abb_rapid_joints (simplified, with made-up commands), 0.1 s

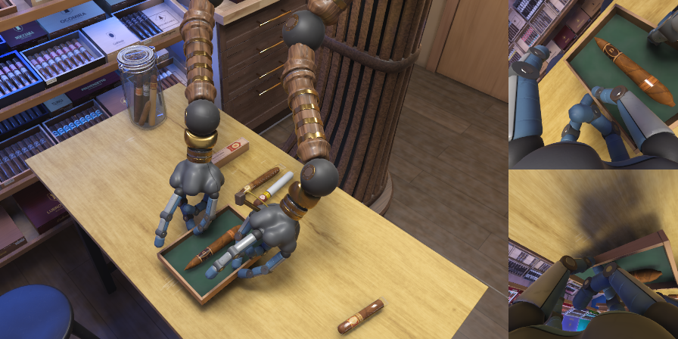R joints -2 52 -75 50 40 -53 -38, 813 159 811, 36 20 -91, -12 98 17, 1, tips 0 -8 179, -26 0 113, 0 12 180, -109 0 179. L joints -36 44 98 79 -1 -66 21, 809 326 809, 65 -20 -73, -11 -98 17, 2, tips 0 9 178, 110 0 179, 0 -13 180, 26 0 113. Torso joints 490. Camera 1186 754 1703, -49 -50 -71, -71 70 0
T_ROB_R: MoveAbsJ [-2.1,51.6,-75.1,49.8,39.7,-53.1,-38.1], v10, fine, tool0;
T_ROB_R: g_MoveTo 0.9;
T_ROB_R: Set_thumb [0.0,-8.2,178.7];
T_ROB_R: Set_index [-25.8,0.0,113.5];
T_ROB_R: Set_middle [-0.2,12.3,180.3];
T_ROB_R: Set_ring [-109.4,0.0,179.0];
T_ROB_L: MoveAbsJ [-36.5,44.1,97.8,79.2,-0.8,-65.8,20.9], v10, fine, tool0;
T_ROB_L: g_MoveTo 2.0;
T_ROB_L: Set_thumb [0.0,8.9,178.5];
T_ROB_L: Set_index [109.8,0.0,178.8];
T_ROB_L: Set_middle [-0.1,-12.6,180.0];
T_ROB_L: Set_ring [25.9,0.0,113.4];
Set_torso [490.0];

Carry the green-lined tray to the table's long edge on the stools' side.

T_ROB_R: MoveAbsJ [-2.2,51.6,-74.9,49.7,39.9,-52.9,-38.2], v20, fine, tool0;
T_ROB_R: g_MoveTo 0.0;
T_ROB_R: Set_thumb [0.0,-0.3,174.4];
T_ROB_R: Set_index [-25.7,0.0,113.7];
T_ROB_R: Set_middle [-0.1,-0.9,172.8];
T_ROB_L: MoveAbsJ [-36.5,44.1,97.8,79.1,-0.7,-66.0,20.9], v20, fine, tool0;
T_ROB_L: g_MoveTo 0.0;
T_ROB_L: Set_thumb [0.0,4.3,176.0];
T_ROB_L: Set_middle [0.1,-0.2,173.3];
T_ROB_L: Set_ring [26.3,0.0,114.0];
